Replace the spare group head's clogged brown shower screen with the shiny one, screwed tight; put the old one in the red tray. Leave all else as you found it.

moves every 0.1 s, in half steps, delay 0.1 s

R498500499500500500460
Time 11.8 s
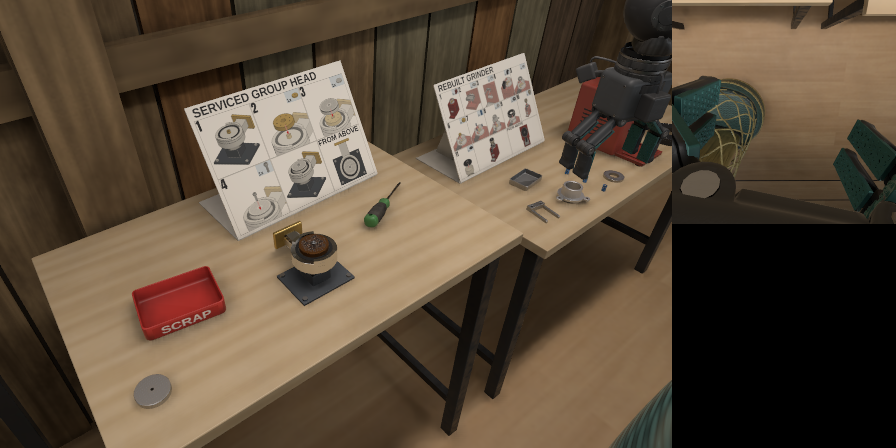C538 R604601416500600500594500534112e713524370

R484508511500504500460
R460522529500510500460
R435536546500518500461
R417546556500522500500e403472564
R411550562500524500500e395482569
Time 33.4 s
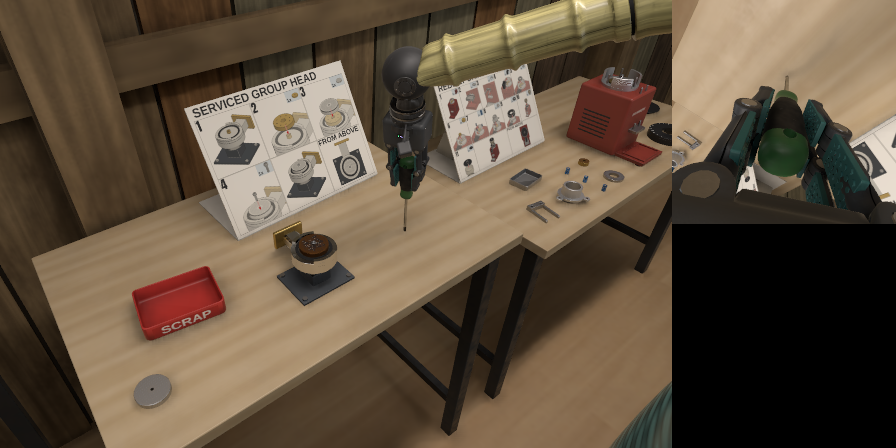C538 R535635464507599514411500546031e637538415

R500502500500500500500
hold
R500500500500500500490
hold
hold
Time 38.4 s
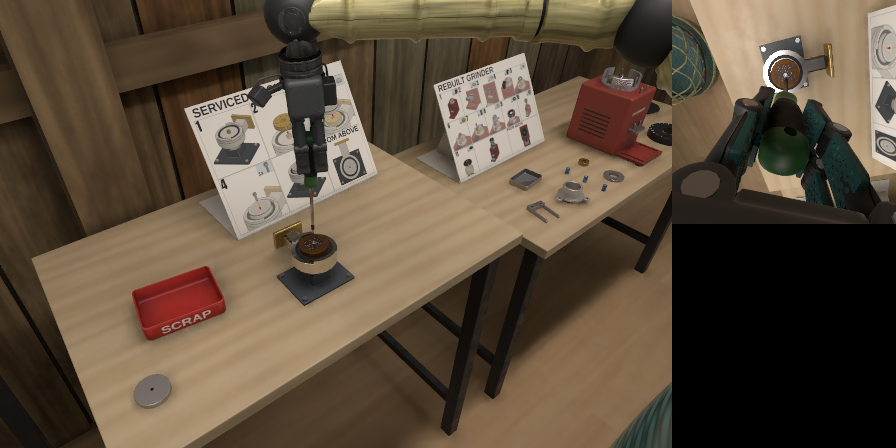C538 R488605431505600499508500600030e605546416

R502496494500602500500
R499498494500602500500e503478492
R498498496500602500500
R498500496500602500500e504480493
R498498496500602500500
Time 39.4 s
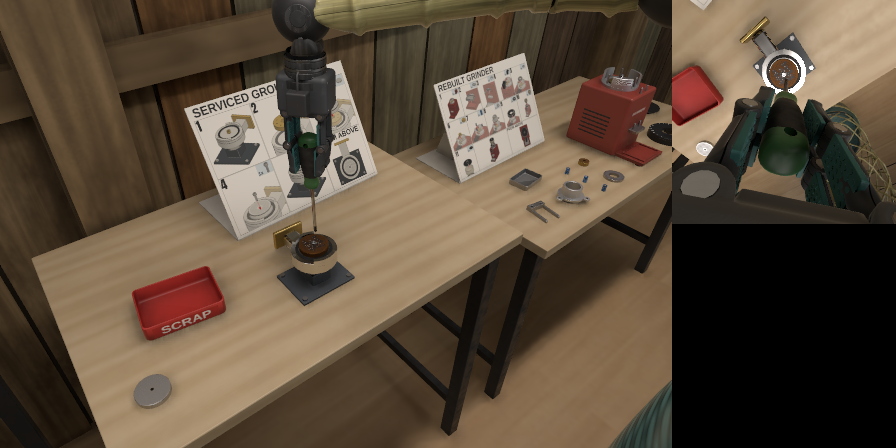C538 R487605429498600496588500453030e606531410

R498498499500590500500e499468483
R500498500500550500500
hold
hold
hold
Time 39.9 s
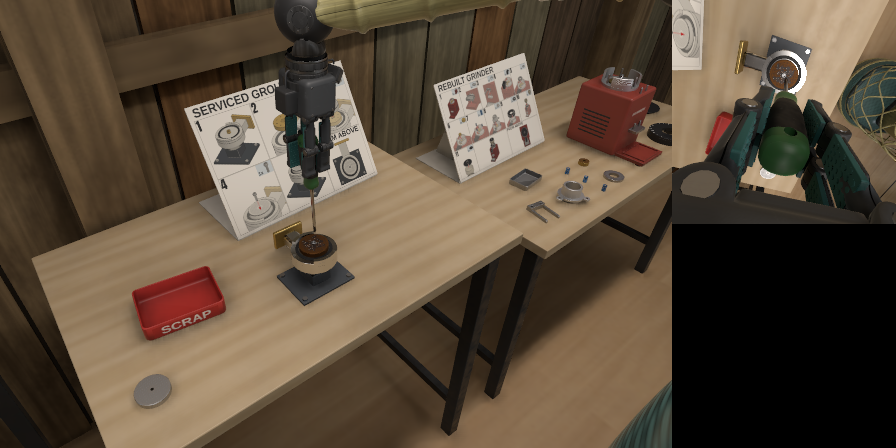C538 R487605429496600497562500421030e606527408

R497514501499500502500
R496528502
R498528503
R499518502
R500514500502500501500e503510507
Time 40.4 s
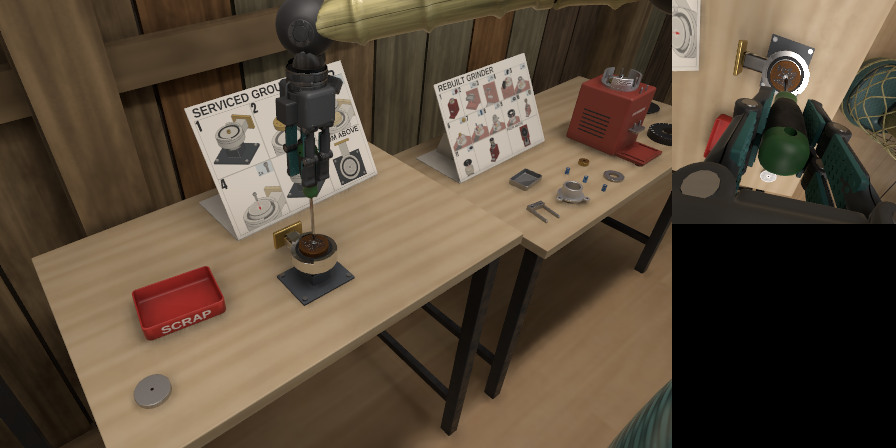C538 R487610430496600496562500421030e605529409

R501514498
R500512500
hold
hold
R499504497500456500500e501522510
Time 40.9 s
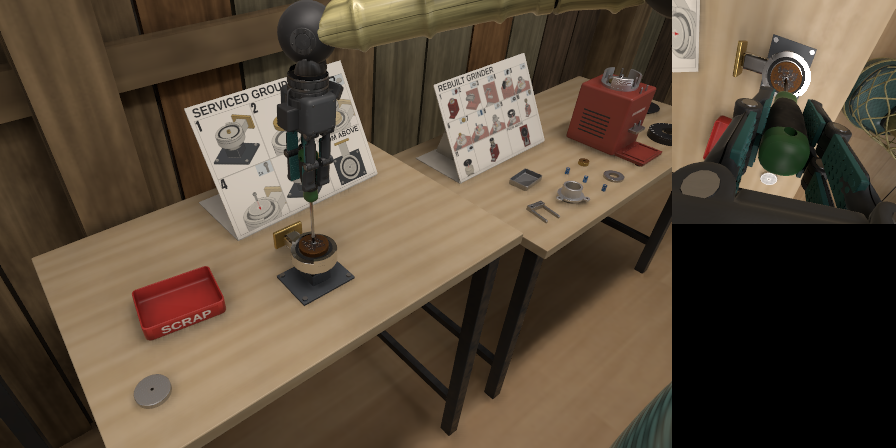C538 R487612430495600497561501421030e605530410

R502502497498412499500
R503502499498400499500e503540518
R503502499498400499500
R504502498498398499500e498538515
R504502498498396499500
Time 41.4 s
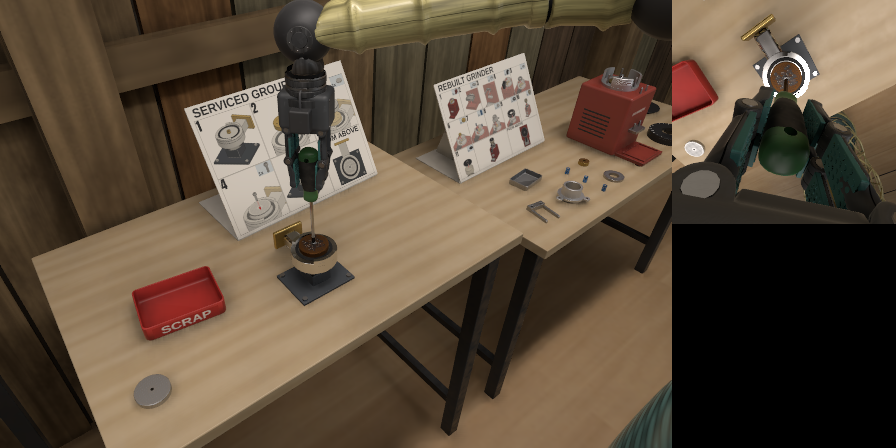C538 R487612430499600495600501500030e606539414

R503502499498398499500e495532511
R503502499498398499500
R503502499498398499500e496530510
R503502499498398499500
R503502502498400499500e497524508
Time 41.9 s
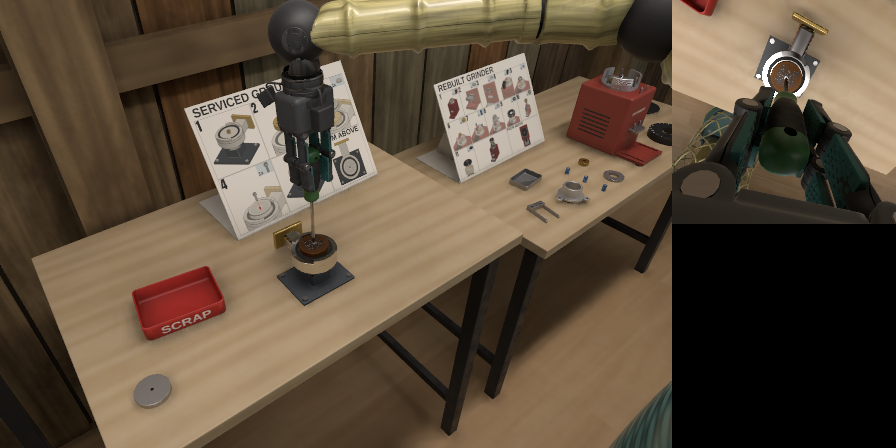C538 R488612430504600497555501583030e605546416

R501502503498400499500e497526508
R501502503498400499500
R501502503500398500500e498520506
R499502502500400500500
R499502502500400500500e503520507
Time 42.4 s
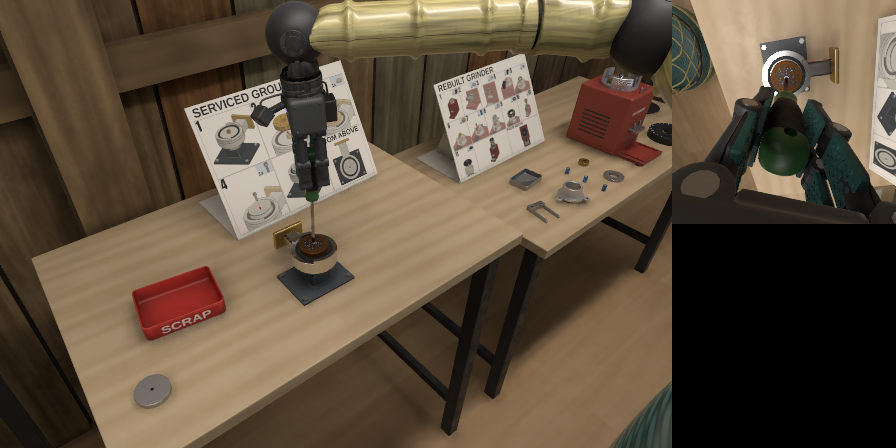C538 R488612431505600501462500593030e605551418

R499502502500400500500e503520507
R497502501498398499500e506520506
R497502501498398499500e506520506
R497502501498398499500e506520506
R497502501498398499500e508518505
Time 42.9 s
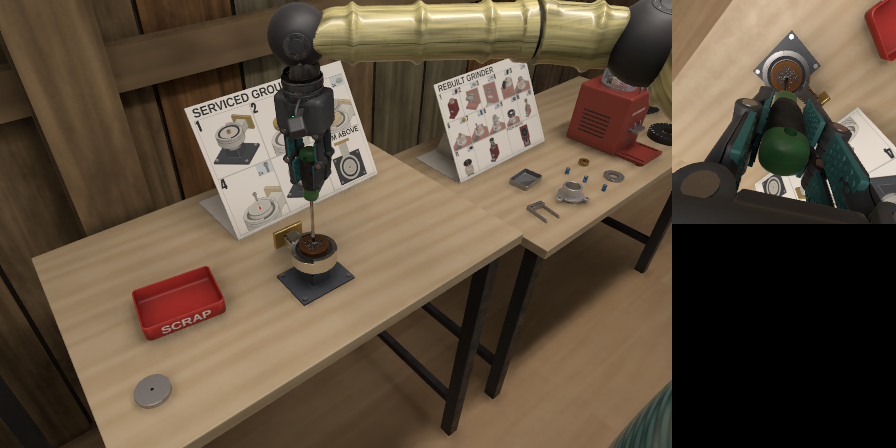C538 R488612431501600505402500520030e607556419

R498502499500400500500e506520506
R497502498501400498500e504518505
R497502498501400498500e504520505
R498502499498398499500
R499502497498400499500e504520505
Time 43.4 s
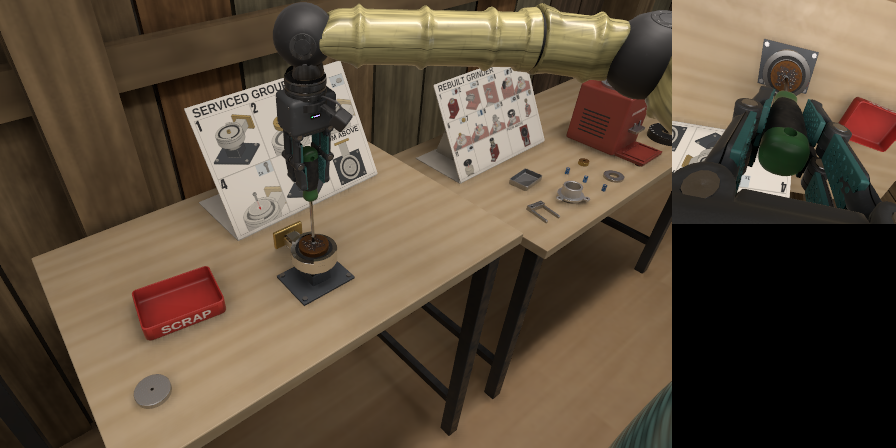C538 R487612431496600504429500430030e609561421

R499496497500426500500
R498486499500468500500
R500482500500520500500e497490498
R502488501500568500500e495486497
R502494501500592500500e492478495
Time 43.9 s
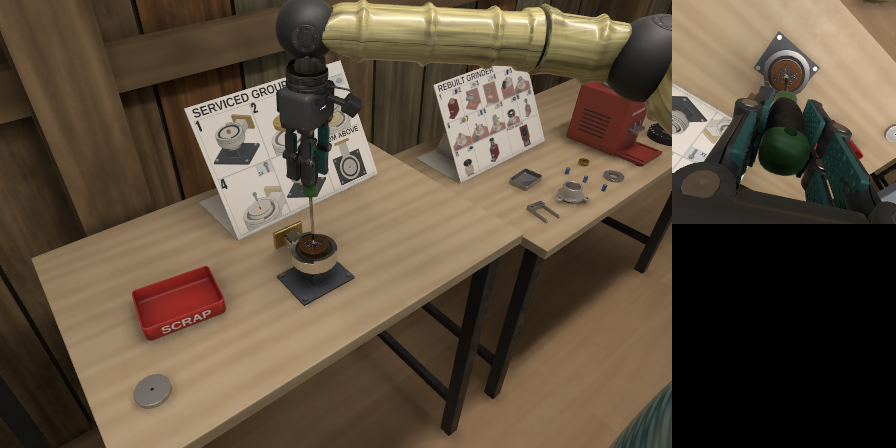C538 R487609431496600504435500424030e609561421

R502496501500596500500e492480495
R503494499500596500500
R503496499500598500500e490478494
R503494499500602500500e492482495
R503496499500602500500e492484495
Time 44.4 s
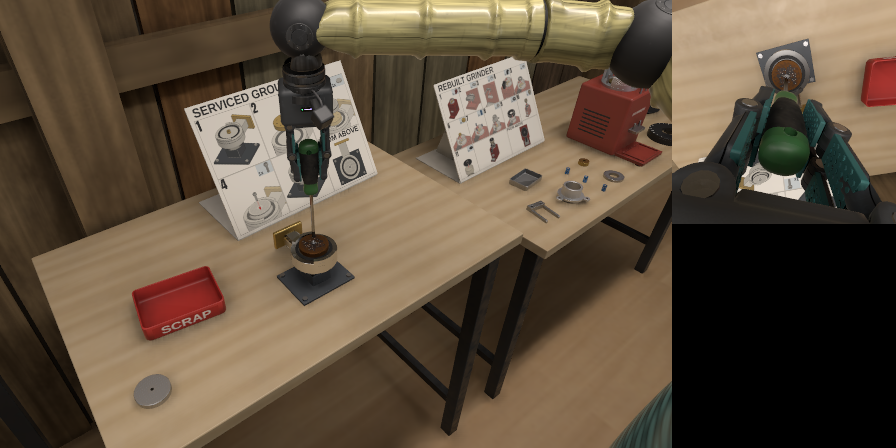C538 R488608431501600505400500509030e607555419

R504496498500600500500
R502496497500602500500e493480493
R502492497500604500500
R501496498498602499500e494484494
R501494498500602500500
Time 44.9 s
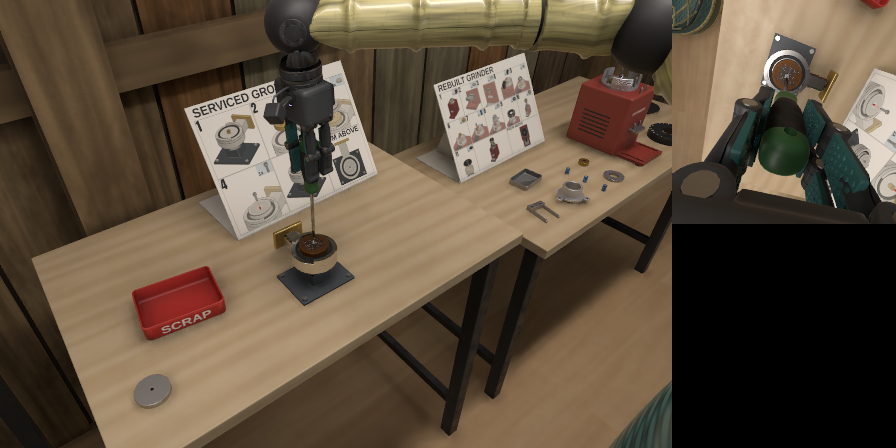C538 R488607431505600502452501588030e605549417

R502496497500602500500e499484494
R500492496500602500500
R500496496500602500500e499484494
R498494496500602500500
R498496496500602500500e503478492
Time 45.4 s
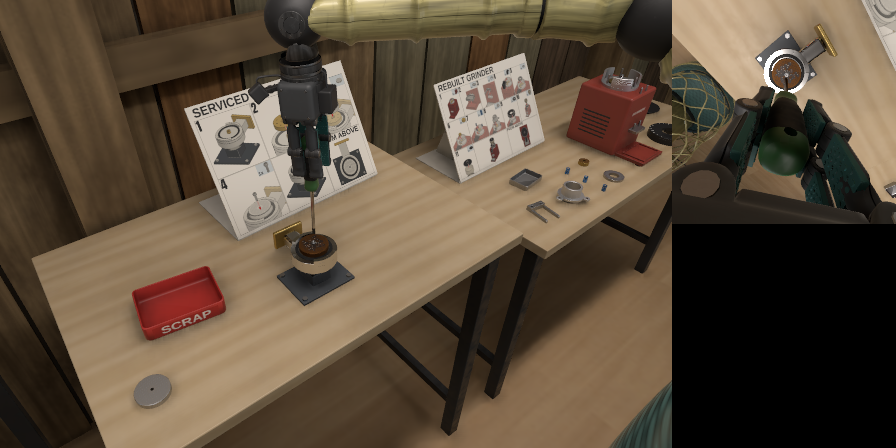C538 R488606430505600497547501588030e604543415

R498494496500602500500
R498494496499602502500e505474492
R497494498500602500500e508476491
R497496501500602500500e505472489
R496494500500600500500e504468486
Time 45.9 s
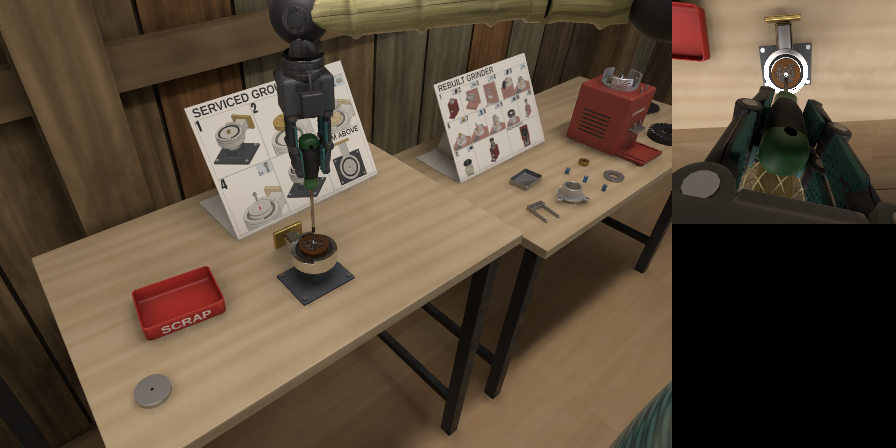C538 R488605430500600494600501509030e605536412

R497494498500600500500e504466486
R497494501500590500500
R499496502500550500500e503482492
R500498500500514500500
R500500500500502500500
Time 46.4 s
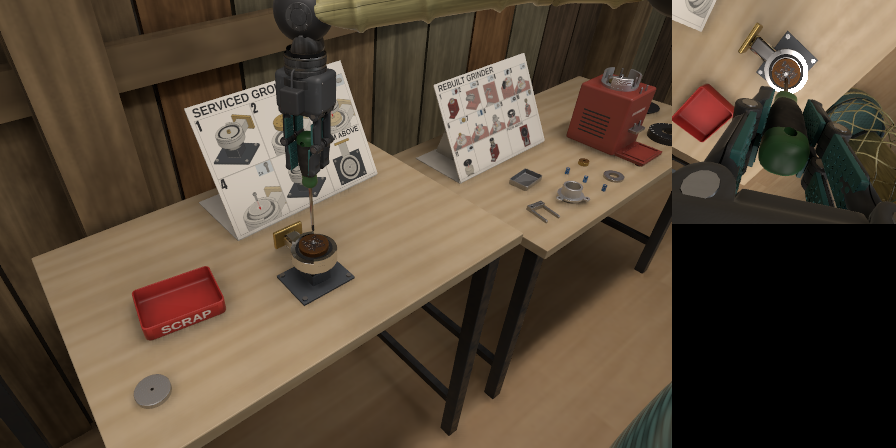C538 R487604430497600495587500450030e606530410

hold
hold
hold
R502522501
R501542503
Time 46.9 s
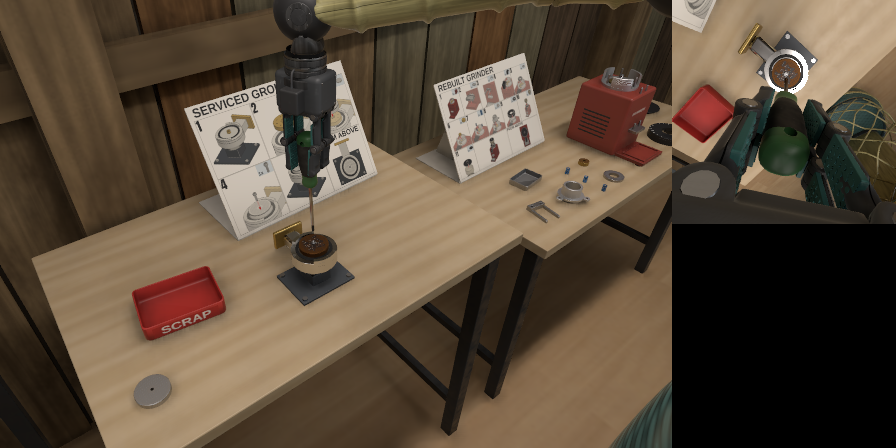C538 R487606430497600495587500450030e606530410

R499538502
R500522500499494502500e502518508
R502508497499456502500e504528512
R504504498500418500500e500532514
R503504499500402500500e496534514
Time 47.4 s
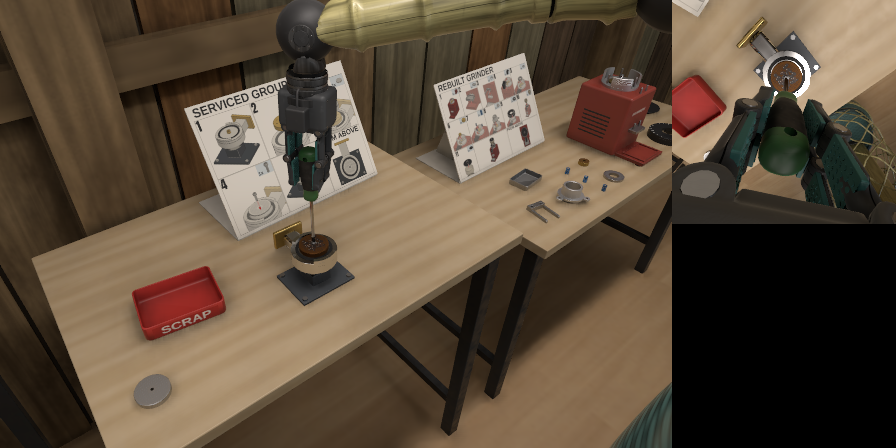C538 R487612430498600494598501481030e606536412

R502504501500398500500e496534514
R503504499500396500500e493534512
R503504499500398500500e494530510
R502504501498398499500e495528508
R501504503498396499500e495526508
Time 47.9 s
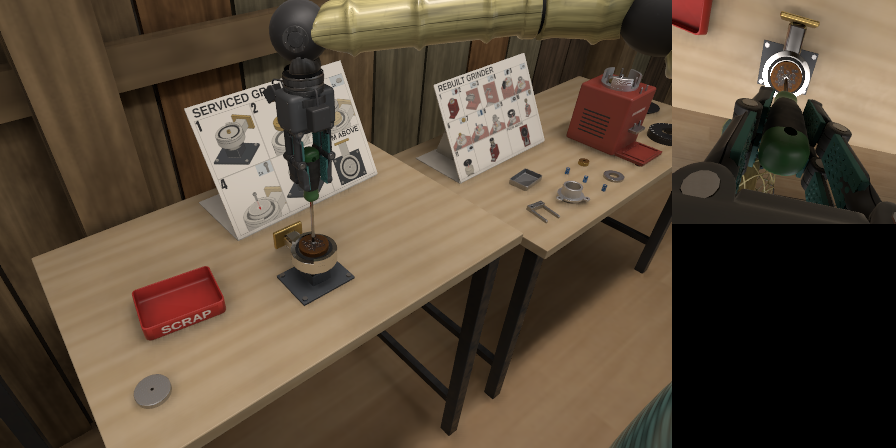C538 R488612430503600495570501571030e605544415

R501504503500398500500e497524508
R502504501500398500500e498520506
R501502503500398500500e498520506
R501502503501398498500e500522507
R501502503501398498500
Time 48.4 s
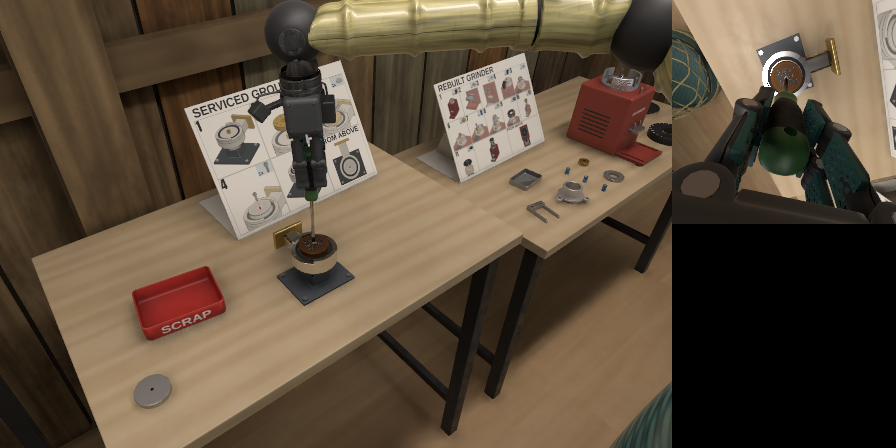C538 R488612431505600500479501598030e604550417

R501502503500398500500e506516506
R498502503500398500500e505524508
R496502502501398498500
R497502501500398500500e506516506
R497502501500398500500e512522507
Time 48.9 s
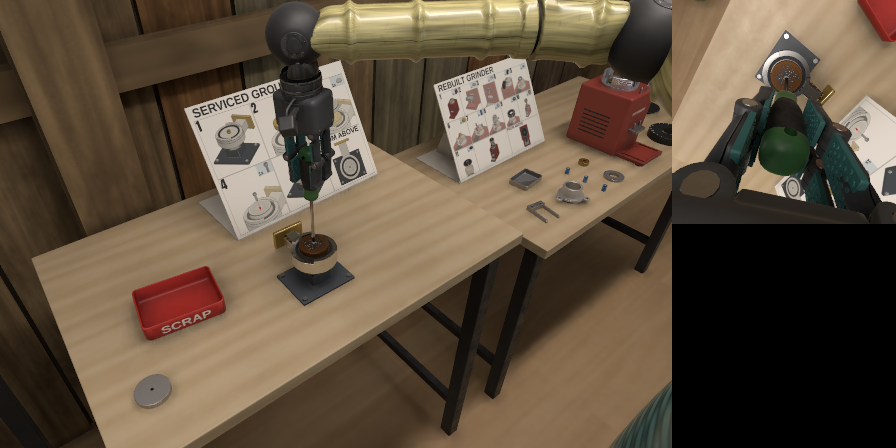C538 R488611431503600505407500537030e606554419

R499502502500398500500e512524507
R497502501500398500500
R497502498500400500500e508518505
R497502498501402498500e506522506
R498502499500402500500
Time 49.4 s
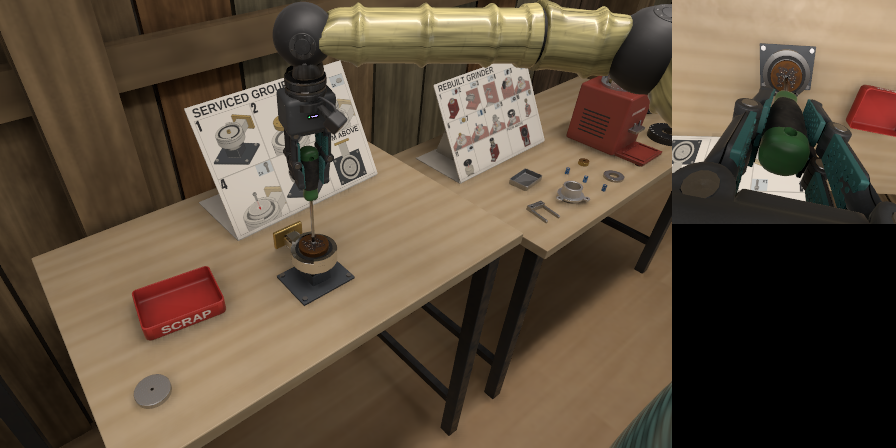C538 R487611431497600505417500444030e608559420

R500502500500402500500e508520505
R501496498500430500500
R500488500500470500500
R500484500501520498500e492490497
R500488500501566498500e493484496
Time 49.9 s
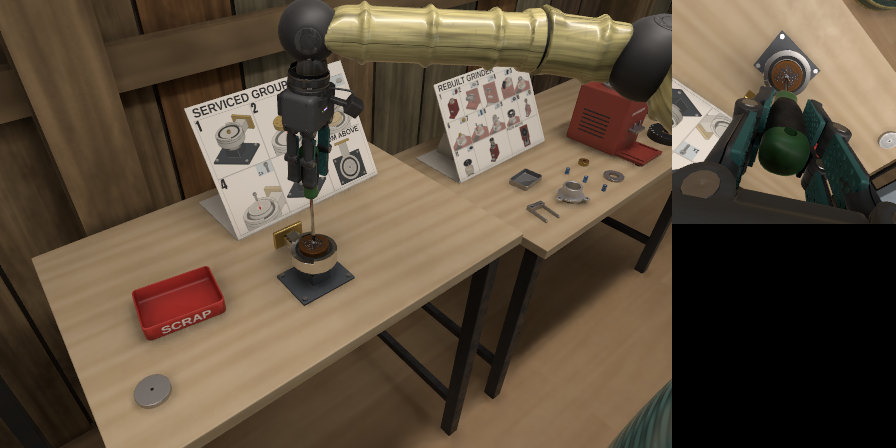C538 R487610431495600503448500414030e609561421

R500494500500592500500e494478494
R502494501500598500500e494478494
R502494501500598500500
R503496499500598500500e493478493
R501494498500600500500e492486495
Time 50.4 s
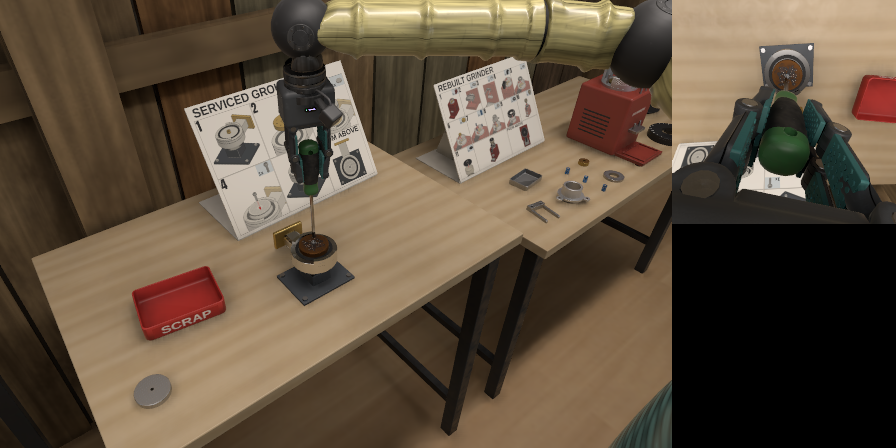C538 R487608432500600506401500490030e607555419

R503496499500600500500
R503496499500600500500e491476492
R502494497500602500500e493482493
R502494497500602500500e493482493
R501494498500602500500e493482493
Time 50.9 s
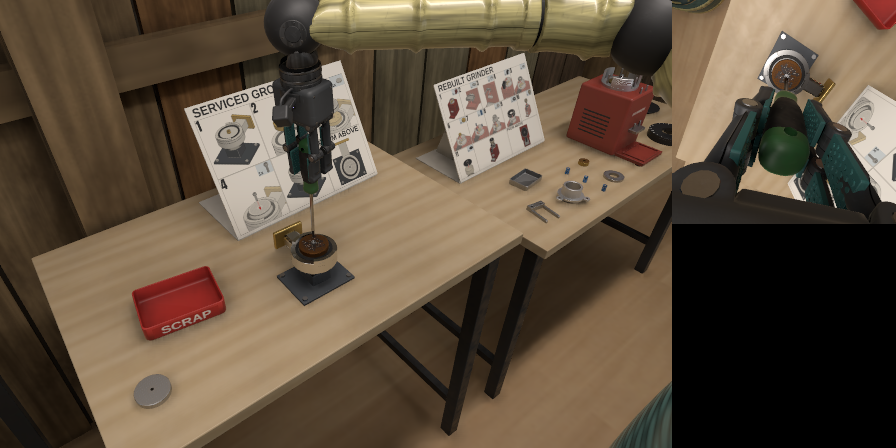C538 R488607431505600503436501577030e605549417

R501494498500602500500
R500494496500600500500e497480493
R500494496500602500500
R499496497500602500500e500482493
R498494496500602500500
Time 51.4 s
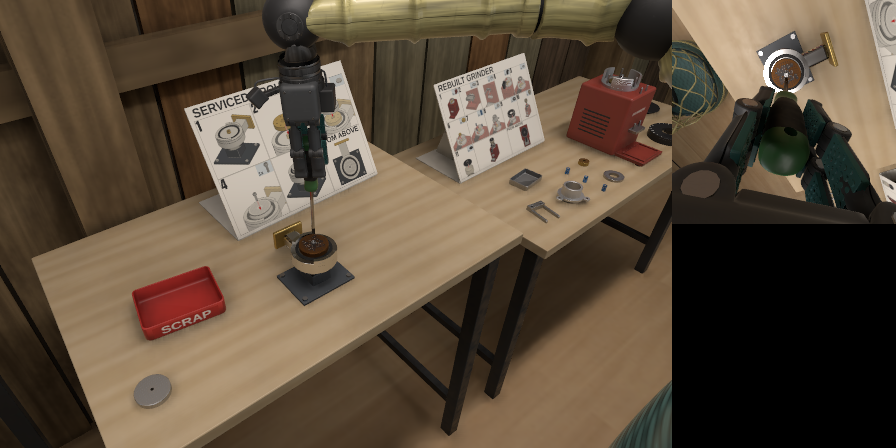C538 R488606431505600498529501596030e604544415

R498496496500602500500e503480492
R498494499500602500500
R498496499499602502500e507476493
R498494499499602502500e509478494
R498494499500602500500
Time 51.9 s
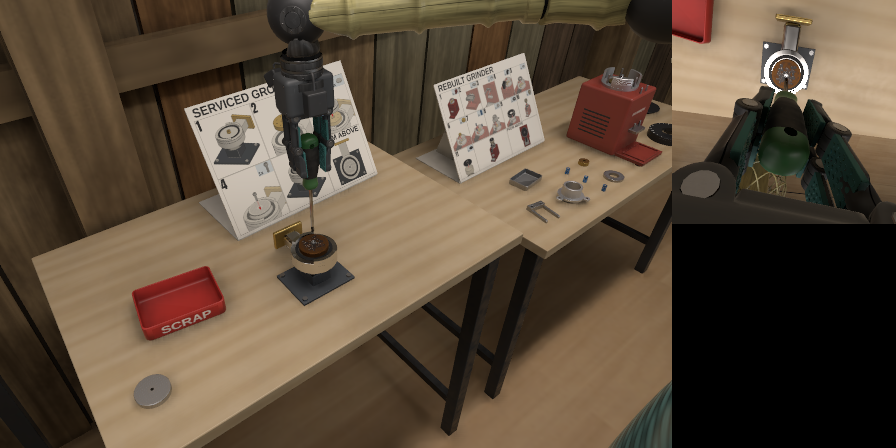C538 R488605430501600494596501529030e605537413

R498496499500602500500e504466486
R497494498500602500500e504468486
R497496501500588500500
R499496502500550500500
Re503498499
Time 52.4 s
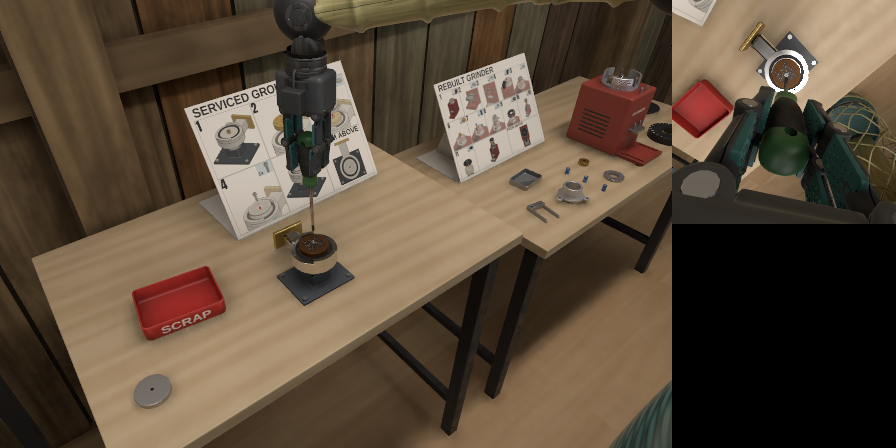C538 R487604430497600494587500451030e605528409

hold
R500498500500500500500
R500498500
R498504499
R498524499
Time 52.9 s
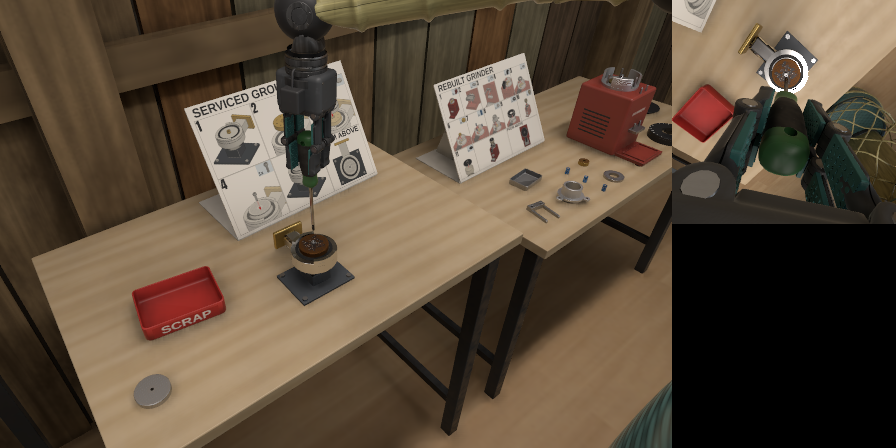C538 R487605430497600495587500450030e605529409

R500538500
R500532500e502518508
R501520498499488502500
R501510498500448500500
R501502498500412500500e499532513
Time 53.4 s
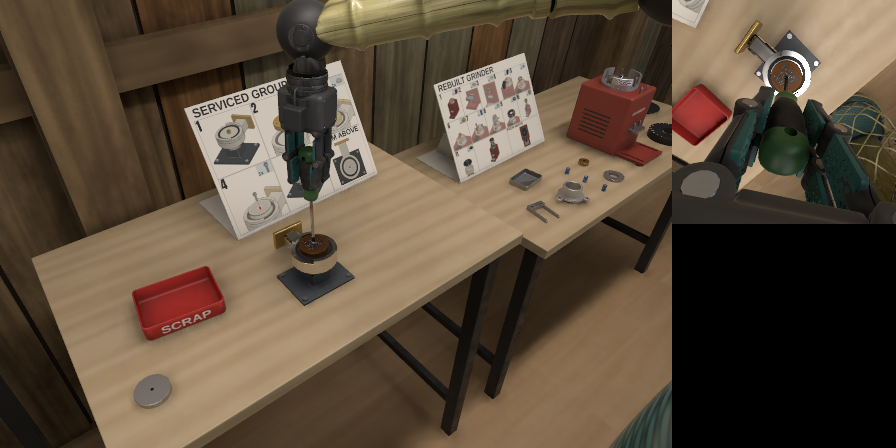C538 R487611430497600494594501467030e605533411

R501502498500402500500e499538516
R503502499499400502500e499536516
R503502499499398502500e499534513
R502502501500398500500
R502502501498398499500e495526508
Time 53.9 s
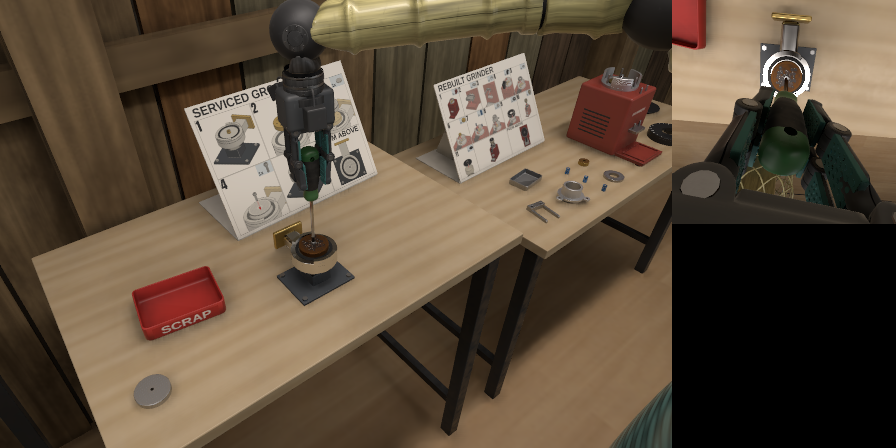C538 R488611430503600495581501559030e604542414

R502502501500398500500e495530511
R502502501500398500500
R501502503500398500500e497524508
R499500502500398500500
R499500502500398500500e501516506
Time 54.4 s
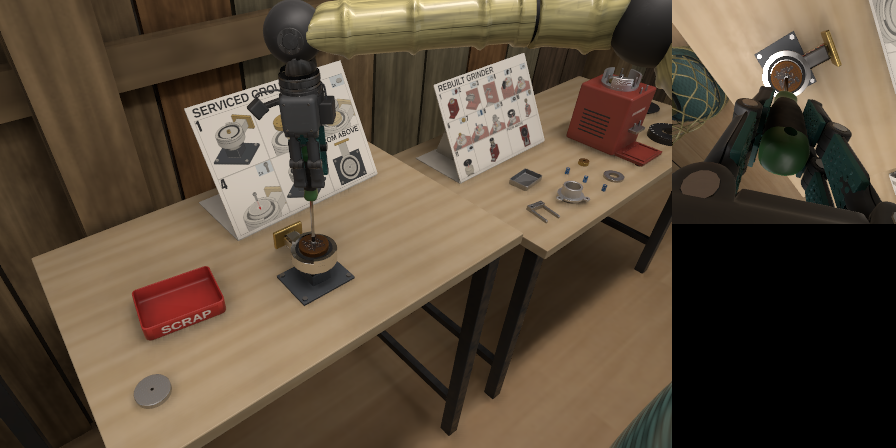C538 R488611431506600499495501600030e603548416

R499500502500398500500e505522508
R499500502500398500500
R499500502500398500500e506516506
R497500501500398500500e509522508
R497500501500398500500
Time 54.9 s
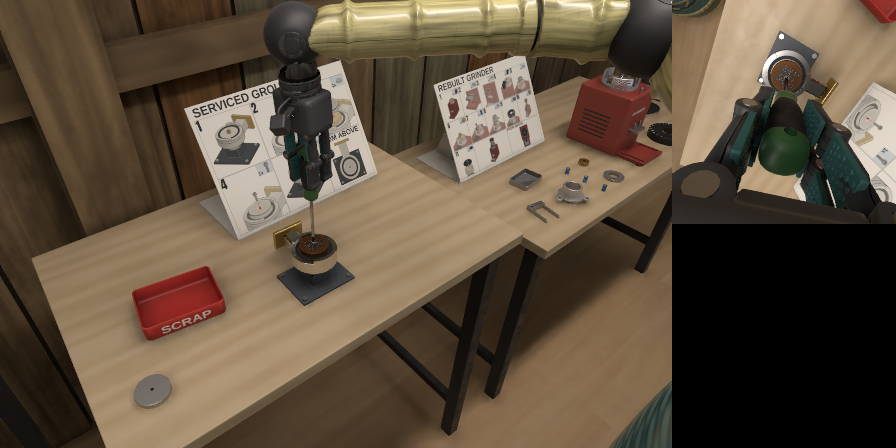C538 R487611431504600505414501551030e605553418

R499500502500398500500e512520507
R498500499500398500500
R498500499500398500500e510520506
R498500499500400500500e512524507
R498500499500402500500
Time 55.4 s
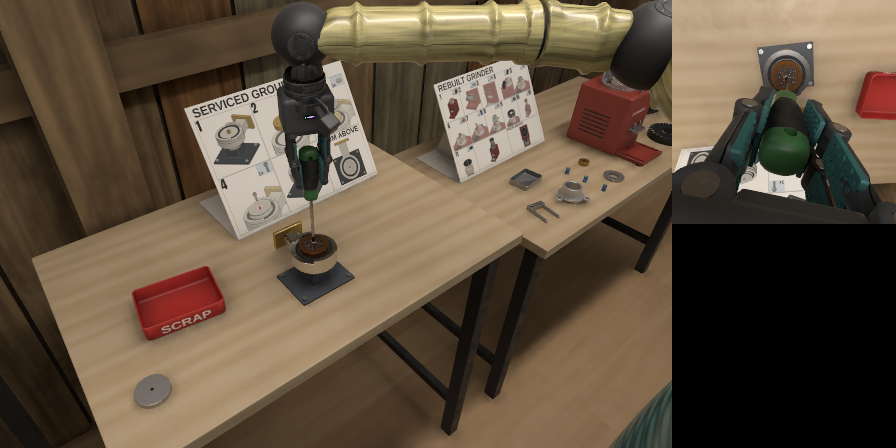C538 R487611431497600506410500457030e608558420

R498500499498402499500e508520505
R499500497500404500500
R499494497500436500500e505512503
R500484500500478500500
R500484500501530498500e493484496
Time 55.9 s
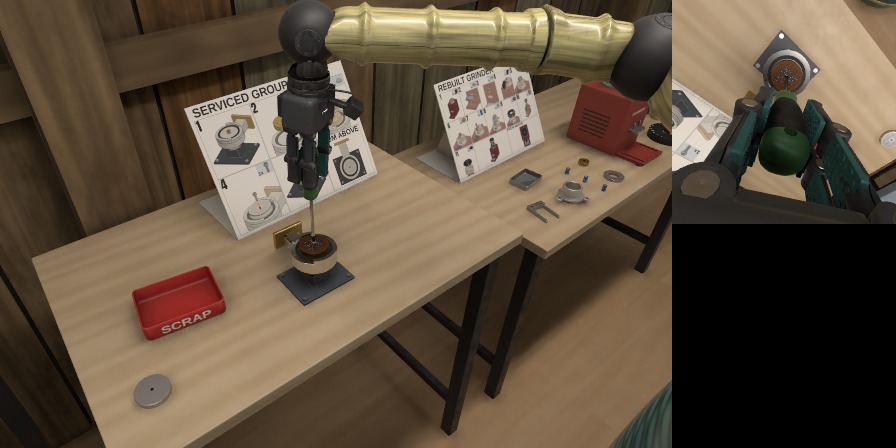C538 R487610431494600503455500411030e610561421

R500490500501574498500e492480495
R500494500500594500500e492480495
R502494501500598500500
R503496499500598500500e493478493
R501494498500598500500
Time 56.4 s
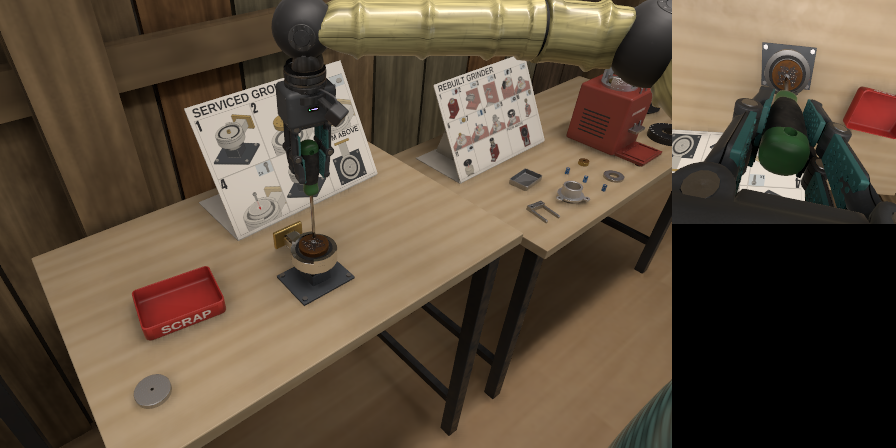C538 R487608431499600506403500474030e608555419

R501496498500600500500e488482493
R501494498500602500500
R503494499500604500500e490482494
R503494499500602500500
R501496498500600500500e493482493
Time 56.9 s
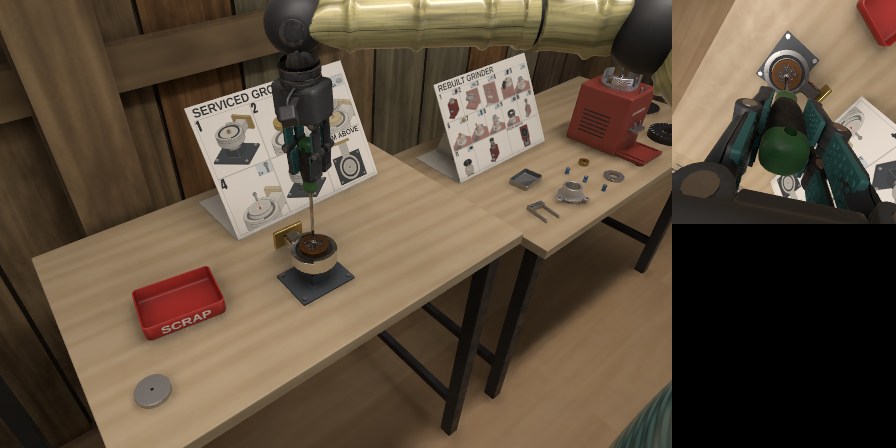C538 R488607431504600504425501566030e605549417

R502494497500602500500e493484493
R500494496500602500500
R499494497500602500500e495480492
R499494497500602500500
R499498497500602500500e500480493
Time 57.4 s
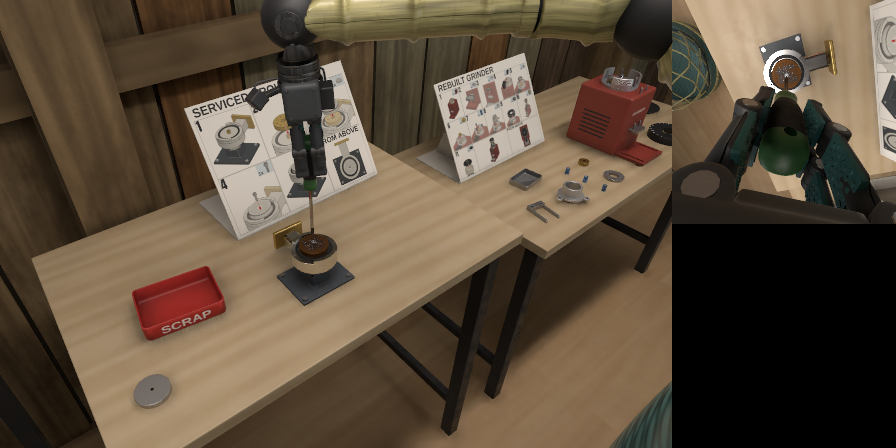C538 R488606430506600498514501599030e603543415

R499496497500600500500e502484494
R499494497500602500500
R498494499500602500500e505476492
R498494499500602500500
R498496499499602502500e508472491
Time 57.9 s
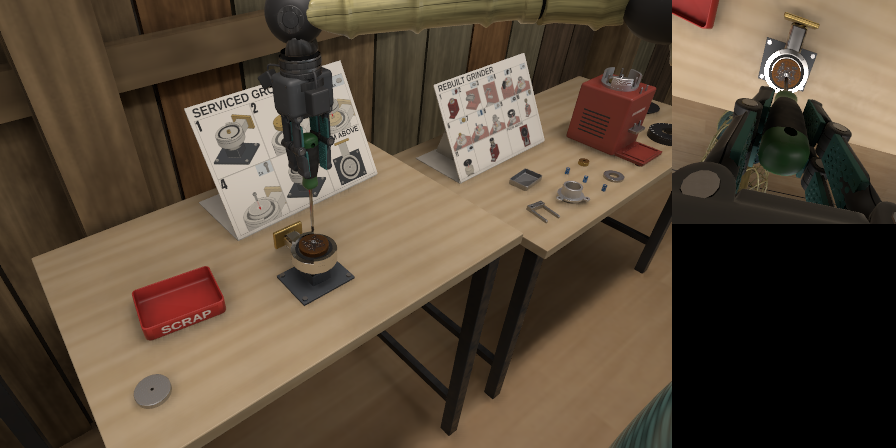C538 R487605430502600494590501544030e604536412

R498494499499602502500e509472489
R498494499500600500500e504468486
R498494499500602500500e503464483
R497494501500584500500
R500496500500540500500
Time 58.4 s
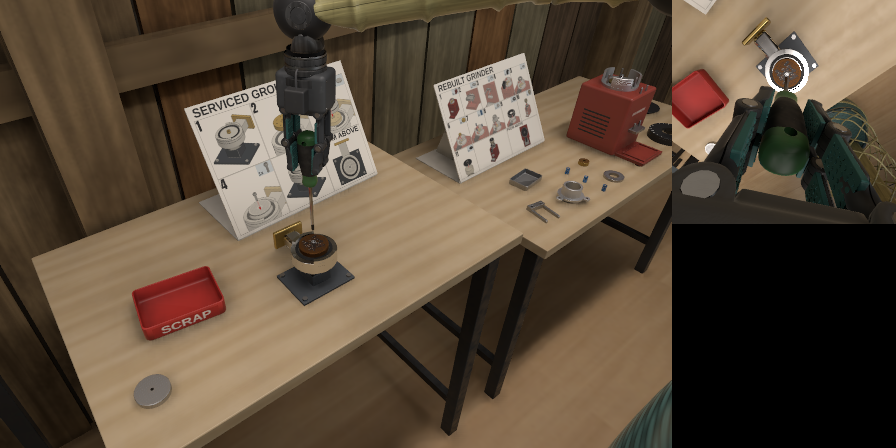C538 R487604430496600494589500454030e605528408

R500498500500510500500
hold
hold
R498520499e500514507
R500540500e500522512
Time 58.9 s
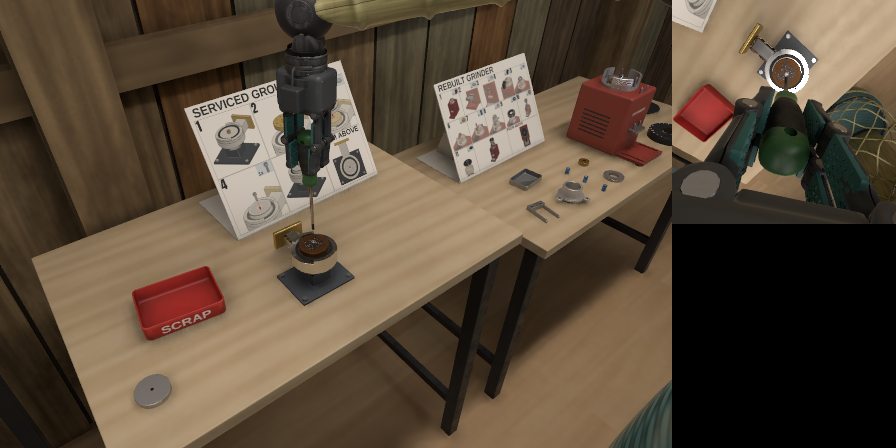C538 R487605430496600494587501450030e605528408

R500540500
R500524500499494502500
R500510496499456502500e502522511
R501504498502416501500e500532514
R502502501500400500500e497538517
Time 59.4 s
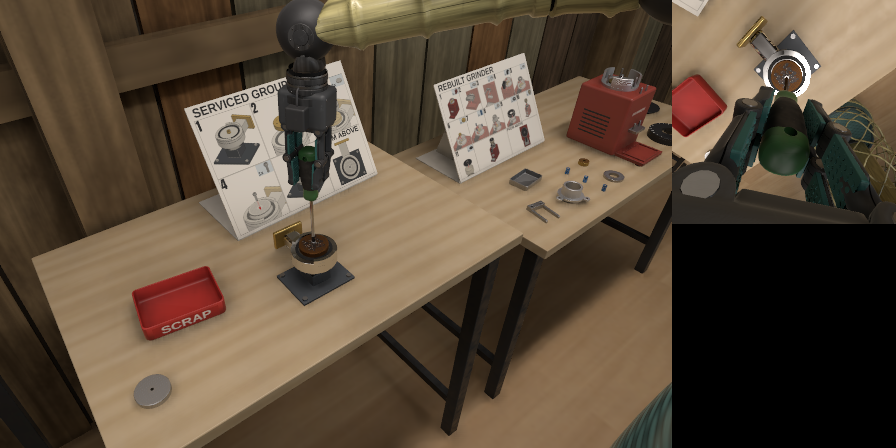C538 R487611430498600494598501481030e605534411

R502502501500398500500e498538515
R502502501499398502500
R502502501499398502500e495530511
R500502500500398500500e495530511
R500502500500396500500
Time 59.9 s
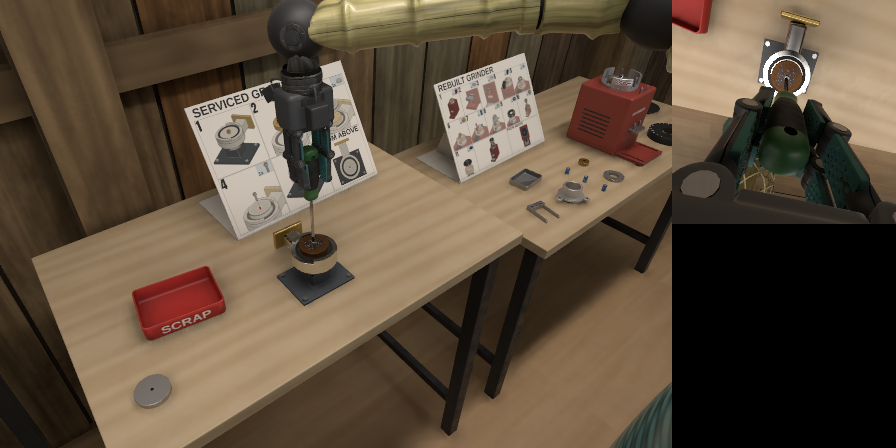C538 R488611430504600495570501571030e603542414

R502502501500396500500e499526509
R502502501500398500500
R501502503500398500500e502522508
R499502502500398500500
R499502502500398500500e503518507
